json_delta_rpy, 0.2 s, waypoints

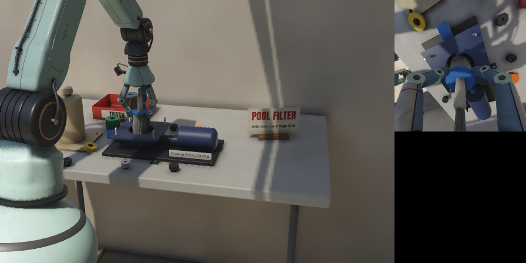R 454 41 882, -1 0 -100, 75 -66 -1, 49, tips 0 -32 146, 28 16 146, -28 16 146. Base. Camera -736 -735 1389, 83 41 -38, 44 -90 -1

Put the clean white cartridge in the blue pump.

{"arm": {"position": {"x": -0.5, "y": 0.3, "z": -12.3}, "rotation": {"roll": 0.1, "pitch": -0.3, "yaw": 0.0}, "grip": 0.24, "thumb": {"thumb_x": 0.0, "thumb_y": 11.3, "thumb_z": -3.5}, "index": {"index_x": -13.7, "index_y": -9.3, "index_z": -5.0}, "middle": {"middle_x": 13.3, "middle_y": -7.9, "middle_z": -4.9}}, "base": {"forward": -0.1, "left": -0.1, "turn_left": 0.0}}
